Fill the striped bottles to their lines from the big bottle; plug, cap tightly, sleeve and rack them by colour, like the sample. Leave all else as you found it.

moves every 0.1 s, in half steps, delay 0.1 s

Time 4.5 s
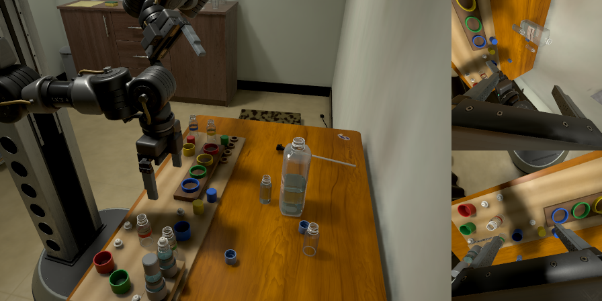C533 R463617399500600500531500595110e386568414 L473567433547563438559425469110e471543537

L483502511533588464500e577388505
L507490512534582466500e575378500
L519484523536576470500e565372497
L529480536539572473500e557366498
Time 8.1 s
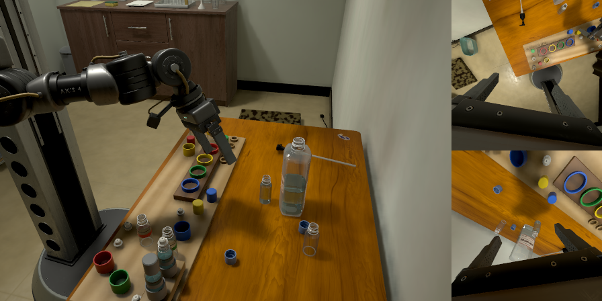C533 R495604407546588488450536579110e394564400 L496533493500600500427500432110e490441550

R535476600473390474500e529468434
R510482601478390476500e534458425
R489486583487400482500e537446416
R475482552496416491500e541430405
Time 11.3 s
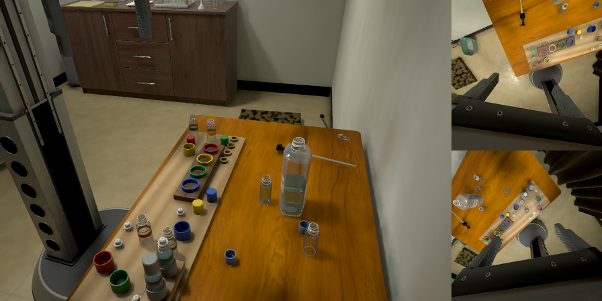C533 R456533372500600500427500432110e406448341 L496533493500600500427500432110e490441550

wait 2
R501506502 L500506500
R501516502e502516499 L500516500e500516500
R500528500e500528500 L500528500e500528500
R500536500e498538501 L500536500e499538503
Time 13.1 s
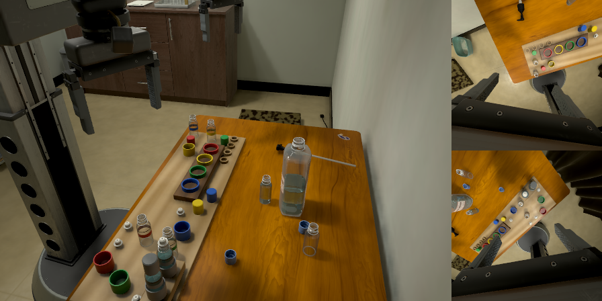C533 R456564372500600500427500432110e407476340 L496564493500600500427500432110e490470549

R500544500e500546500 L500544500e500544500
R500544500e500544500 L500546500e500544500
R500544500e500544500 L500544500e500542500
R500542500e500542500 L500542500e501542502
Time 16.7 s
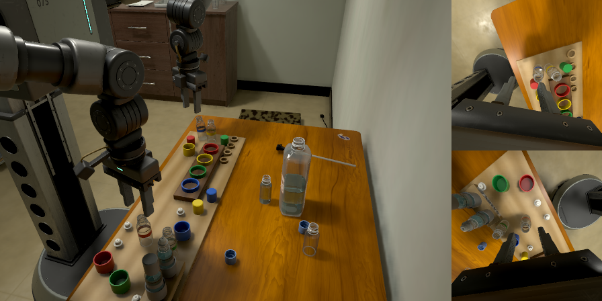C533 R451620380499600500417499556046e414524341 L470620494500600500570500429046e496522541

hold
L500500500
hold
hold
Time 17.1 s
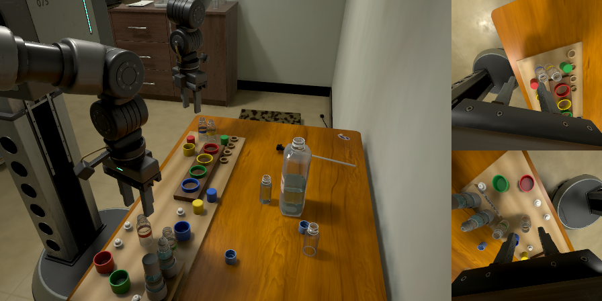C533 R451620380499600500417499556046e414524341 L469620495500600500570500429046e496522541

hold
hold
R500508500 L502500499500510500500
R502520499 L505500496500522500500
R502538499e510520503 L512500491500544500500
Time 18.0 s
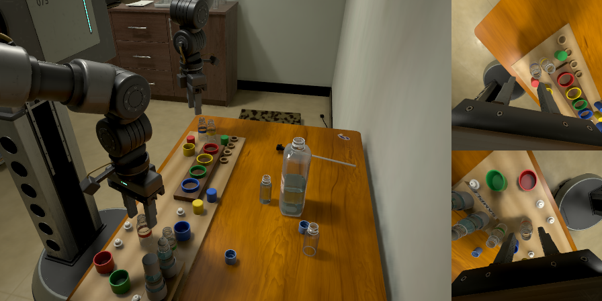C533 R451630380499600500417499555046e416530341 L473620492500600500536500407046e496522540

R500524500500500500478 L518500487500574500500
L514502492500556500500
L509500495500536500500
L504500499500518500500
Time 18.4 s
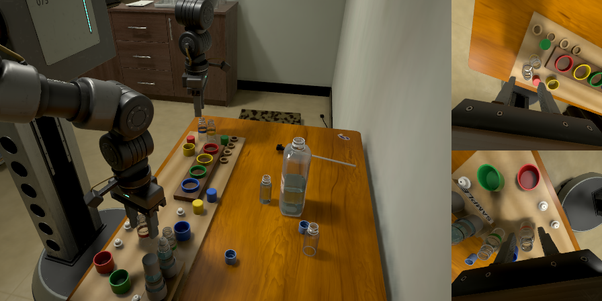C533 R451636380500600500417500555039e417534342 L476620490499600500487500401046e496522539

hold
R500500500
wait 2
R500498500
R499484496
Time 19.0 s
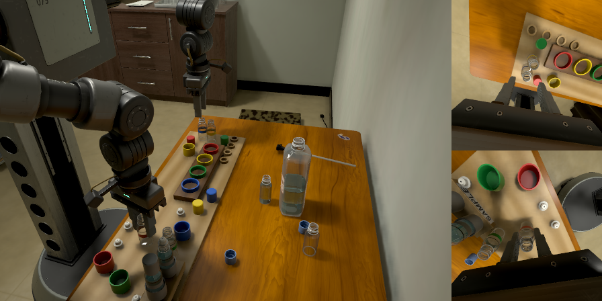C533 R451636380500600500417500555029e417534342 L477620490499600500479500402046e496522539

R496466489
R492440478
R487416464
R486404458
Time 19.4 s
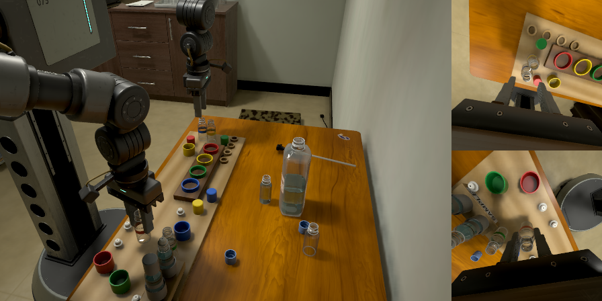C533 R451630378500600500417500555029e414530340 L477620490499600500479500402046e496522539

R486406456
R489428464e456452485
R492452478
R496476489 L500500500
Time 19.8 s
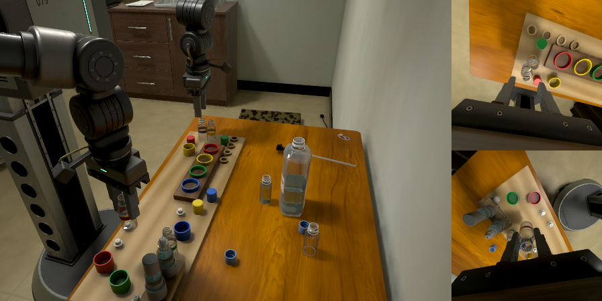C533 R448612370500600500417500555029e403519335 L477620490499600500479500402046e496522539

hold
hold
hold
hold
L500508500
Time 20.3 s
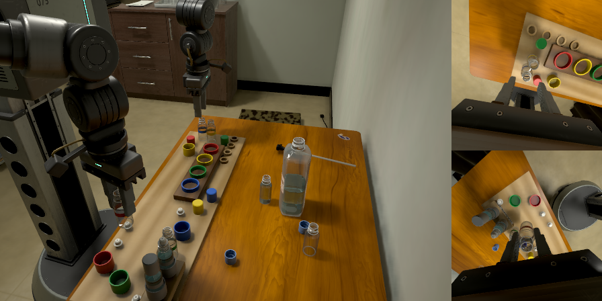C533 R447609368500600500417500555029e402517335 L477620489499600500479500402046e496522539

L500520500
L500540500
L500554500e506538493
L501560502e504546494
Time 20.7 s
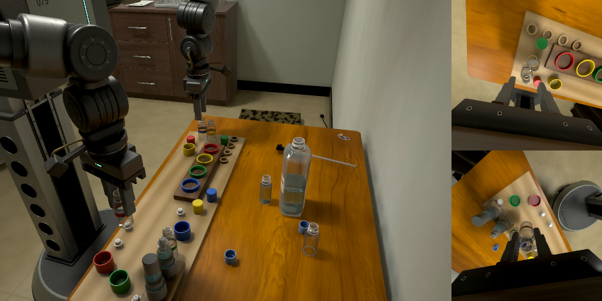C533 R447609368500600500417500555029e402517335 L477624489499600501479500402046e496525538

L501556502e504542494
L500540500e503530497
L502522499497500499478
L498512501
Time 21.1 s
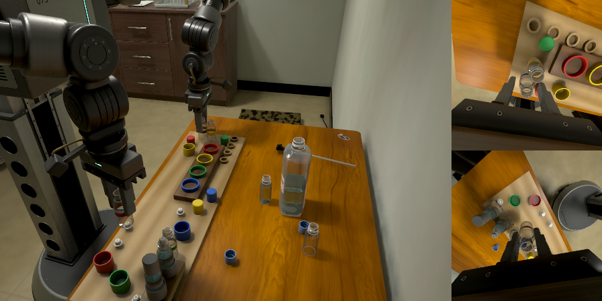C533 R448609368500600500417500555029e402517335 L477634489499600501479500402046e497533537

L500502500
hold
hold
hold
L500496500
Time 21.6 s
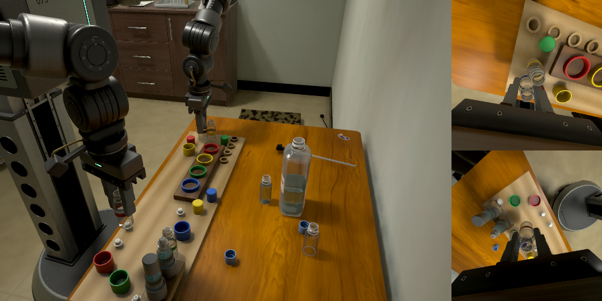C533 R447609368500600500417500555029e402517335 L477636489500600500479500402029e497534537

L500484500
L500464500
L498432501
L499406498
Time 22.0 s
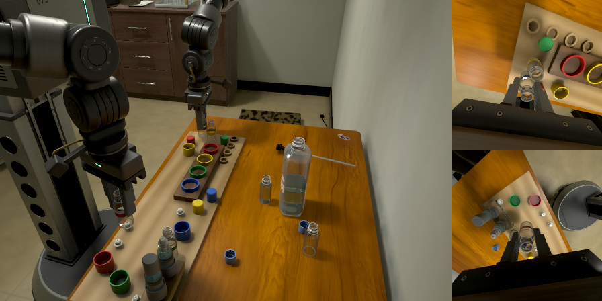C533 R447609368500600500417500555029e402517335 L477631489500600499479499402029e497532538

L498392494502490499500e487410505
L494396483503476501500e483412496
L489414464501452502500
L483436444501430502500
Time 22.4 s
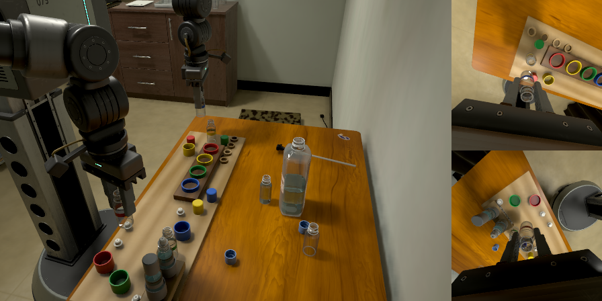C533 R447609368500600500417500555029e402517335 L476611487500600500490500400029e495516539

L478468429500414500500
L475494422502408499500
L472524421500404500500e491524414
L475542422500402500500
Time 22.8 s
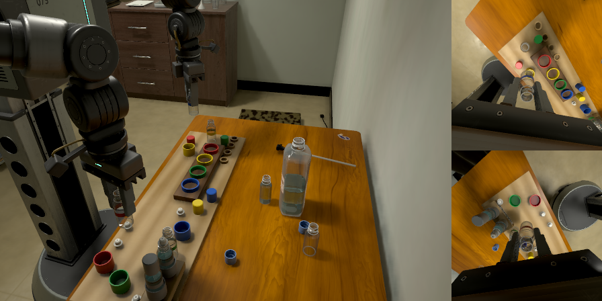C533 R447609368500600500417500555029e402517335 L472605473500600500547500412029e492511527

L477556427500402500500
L478558429500402500500
L477562432500402500500
L476562430499402498500e480560430
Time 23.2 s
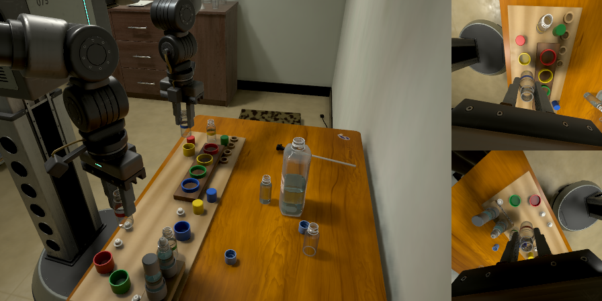C533 R447609368500600500417500555029e402517335 L467616458499600501593501462029e490521510

L477562432499404498500e471540428
L477560434499408498500e468540431
L481558445498422501500e475548450
L487552460498442501500e483554466
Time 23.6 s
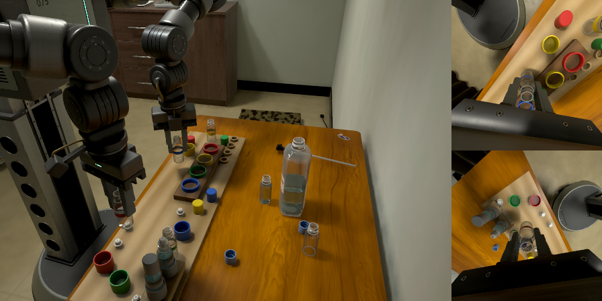C533 R447609368500600500417500555029e402517335 L462629445500600501597500525029e485531496

L494540479498466501500e490542480
L497524493
hold
L498502501
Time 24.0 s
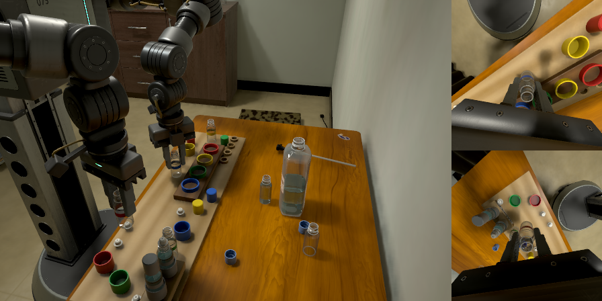C533 R447609368500600500417500555029e402517335 L461636440499600500589501545029e482540491

hold
hold
L500500500500500500517
hold
hold
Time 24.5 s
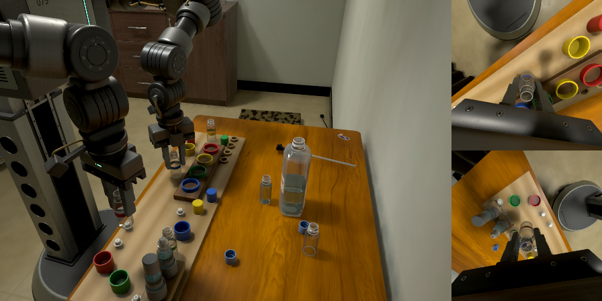C533 R447609368500600500417500555029e402517335 L461636440499600500589501545039e482540491

R501500502
R506500515
R512500532 L501498502
R523498560 L501484502
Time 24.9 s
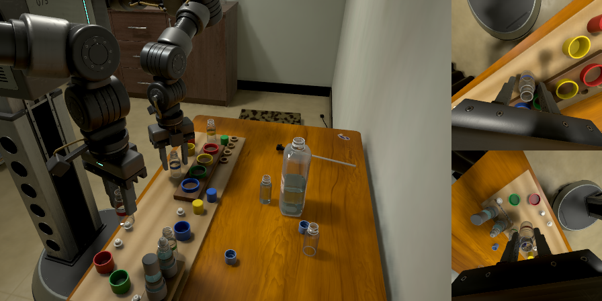C533 R448609370500600500417500555029e403517336 L461636440499600500589501545046e482540491

R534498584 L501466502
R541498602e583490556 L501436502
R542500610e587490566 L503414507
R542498612e585494573 L510408526e511414528
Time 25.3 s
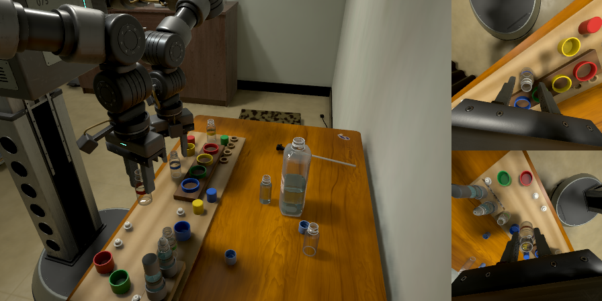C533 R455609387500600500417500555029e415516343 L461627441500600499589501545046e483536492

R542498612e581498579 L516418549e518412547
R542498612e576498583 L524444576e526434569
R542500612e572500588 L530472598e536466589
R544500612e566502591 L537492610
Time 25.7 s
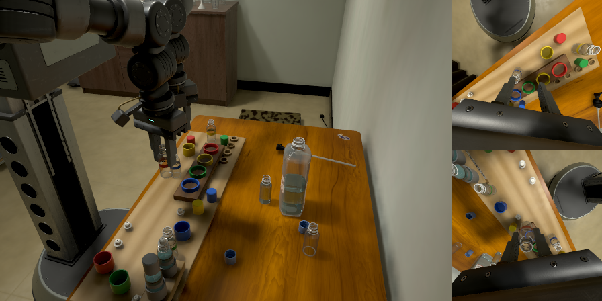C533 R463609409500600500417500556029e432515359 L465613452500600499589500545046e486520501

R543502610e561506595 L539496614
R541508609e554512593 L536500613
R540518607e550518599 L536500613
R539528603e544522601 L536500613
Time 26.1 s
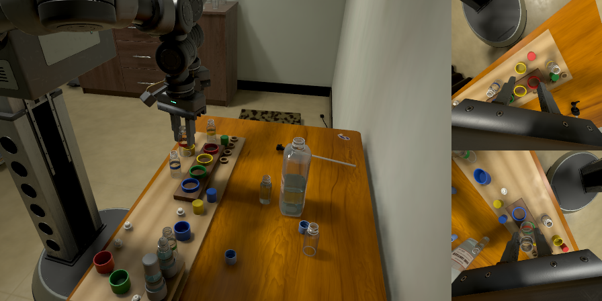C533 R472610431499600500417499555029e445517379 L472613474500600499589501545046e493518523

R538536601 L536500613
R539542603 L538500614
R539544599 L538500612
R534548590 L536500613
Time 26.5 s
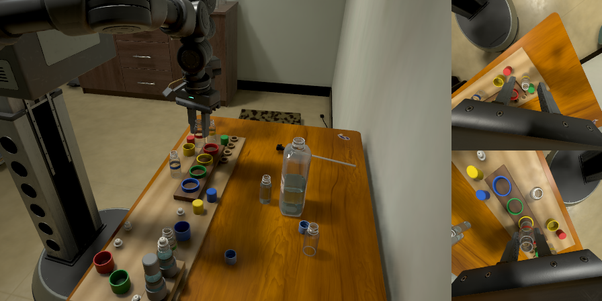C533 R479616449499600500417499555029e453523400 L479613494499600499589501545046e495518548

R527550573 L535502611e475502616
R518550547 L533512599e473506600
R510548522 L528520581
R504536505 L518526553
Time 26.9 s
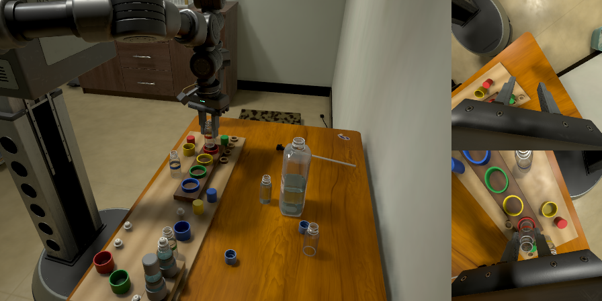C533 R484627465499600500417500555029e456531417 L487614519499600499589501545046e491519571

R502520499 L508524527
R499508498 L504516509
hold
R500500500
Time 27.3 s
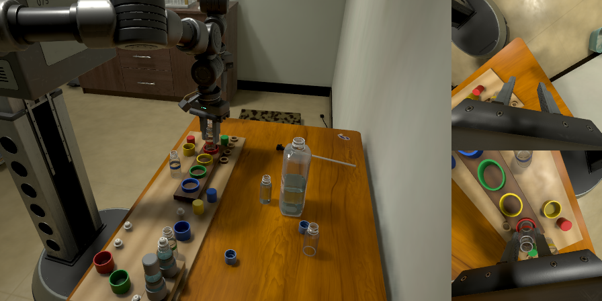C533 R485631465500600500417500555029e456535418 L489618524499600499589501545046e489523579

hold
hold
R500500500500500500517
hold
hold
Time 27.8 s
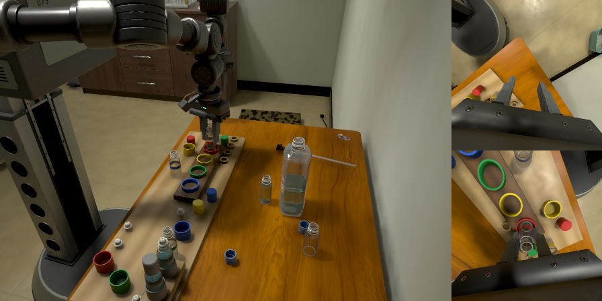C533 R485631466500600500417500555031e456535418 L489618524499600500589501545046e489523579

hold
hold
R499496498
R499484498
R500466500 L499500498
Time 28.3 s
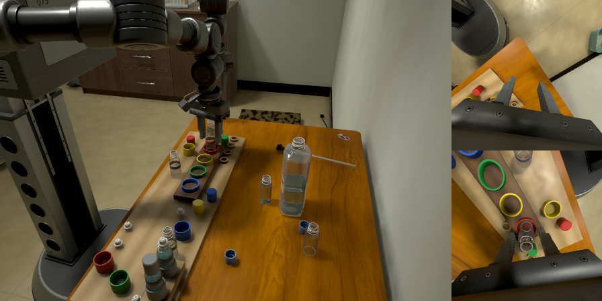C533 R485631465500600500417500555046e456535418 L489618524499600500589501545046e489523579

R500438500e497452493 L497500486
R498418494e494436485 L494500468502502499500
R495416476 L491500437502506499500
R489432455 L490498410500510500500
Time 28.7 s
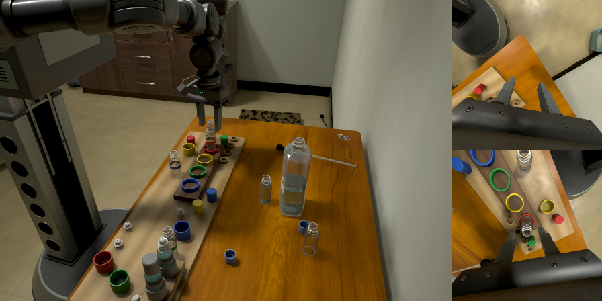C533 R485618465500600500417500555046e456527417 L488618520500600500590500544046e490522575

R484460425 L488498389500512500500
R482482402 L489500385500512500500e521498381
R479496388 L488504389499512498500e514498384
R479498386 L489506404499512498500
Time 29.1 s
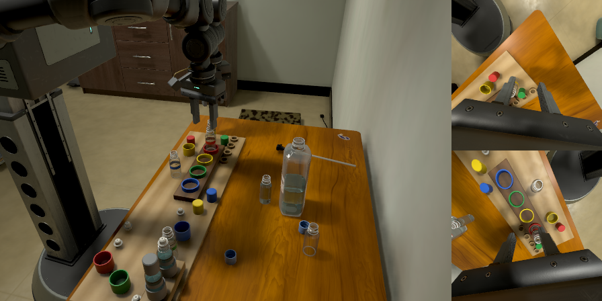C533 R482611452500600500417500555046e453520403 L486618501499600501593500538046e495522554

R477500387500500500500 L489508431
R477500389e461494401 L493508460498506501500
R477502389e454488406 L497506482
R477500387
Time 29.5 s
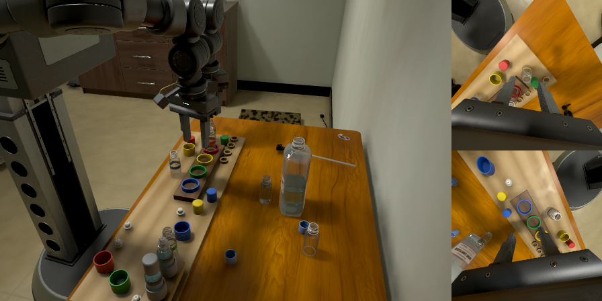C533 R477611426500600501417500555046e447518382 L484620486500600500595500531046e496523539

R476500385
R479500386
R479500386
R479500386
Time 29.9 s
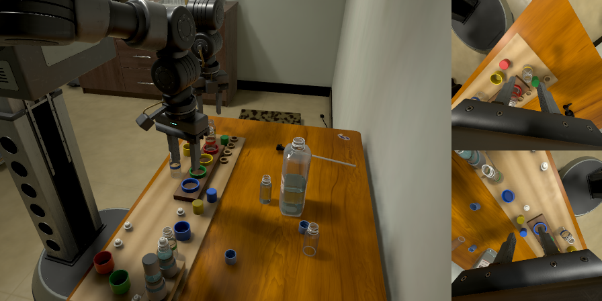C533 R473611403500600501417500555046e436517364 L484620485500600500595500531046e496524539

R477504389e439498433
R479512393e445504444
R480526403e453512454
R484540418
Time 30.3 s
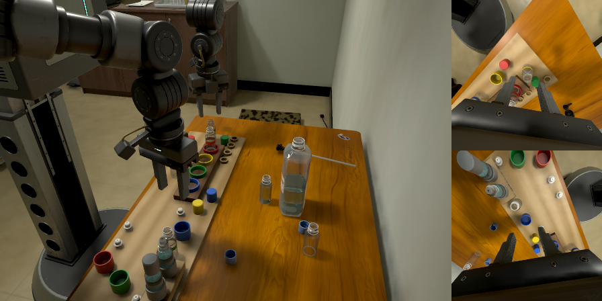C533 R469612381500600501417500555046e424518350 L484620485500600500595500531046e496524539

R490540444
R494532468
R497518486
hold
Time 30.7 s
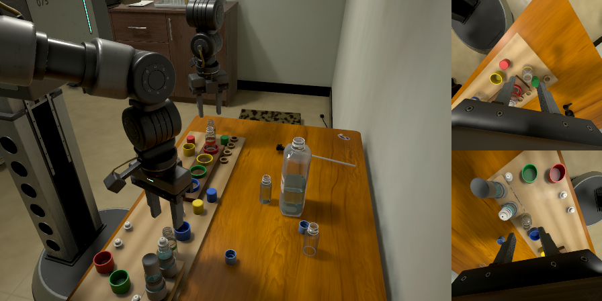C533 R467620371500600501417500555046e419522345 L484620485500600500595500531046e496524539

hold
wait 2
R499508503 L500508500
R499520503 L503520501
R498538501 L503538501
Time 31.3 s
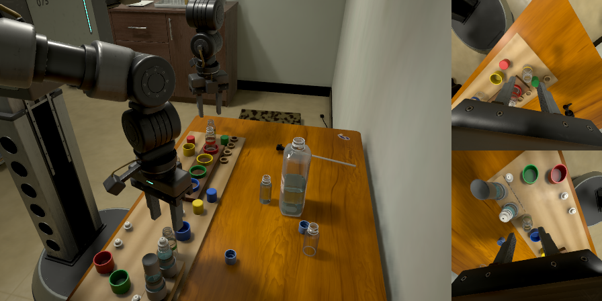C533 R467620370500600500417500556046e419523344 L484620485500600500595500531046e496524539

R500554500 L503554501
R500560500 L502560499
R500556500 L500558500e502536489
R498540501 L500540500e501522491
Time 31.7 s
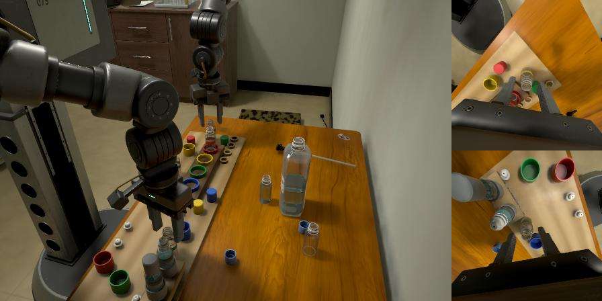C533 R466630371500600500417500555046e420530345 L485630486500600500595500531046e497532538

R498522501 L500522500e498516494
R498510501e500506500 L498510501
hold
hold
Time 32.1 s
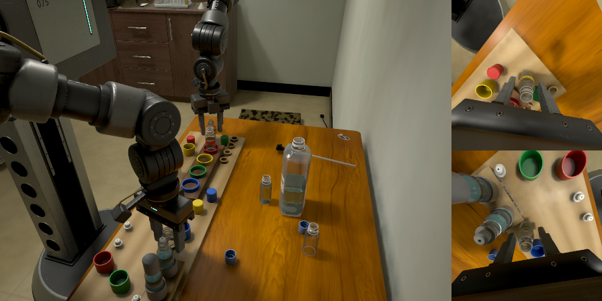C533 R466636371500600500417500556046e421534345 L485636486500600500595500531046e497536536

R498502501500500500478 L499502503500500500478
L500500500
hold
hold
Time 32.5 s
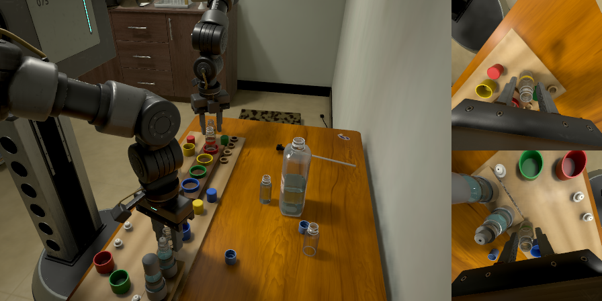C533 R466636371500600500417500556030e422533345 L485636486500600500595500531034e497535536

hold
R500498500500500500494
R500496500 L500498500
R500484500 L500486500
R500466500 L500470500500504500500
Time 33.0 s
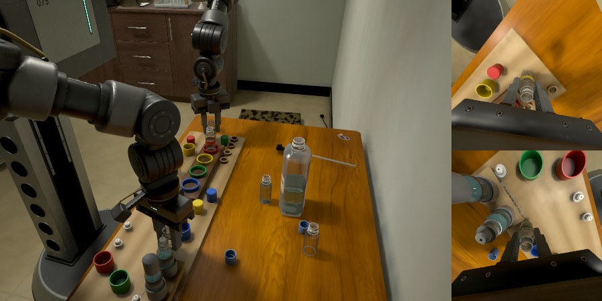C533 R466636371500600500417500555030e421533345 L485636485500600500595500531030e497535536

R500434500 L500442500500508500500
R497410499 L500418500500510500500
R493398494 L497402493500512500500
R484404487e468438489 L496402482502514499500
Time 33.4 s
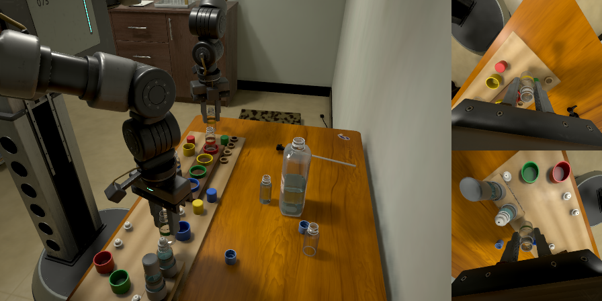C533 R466622370500600500417500556030e419526344 L485623485500600499597500526030e497528538

R467432470e456452480 L493418460503514501500
R452460456 L492436434501514502500
R453486456 L491462414500514500500
R466496466 L490482399500514500500e479484405
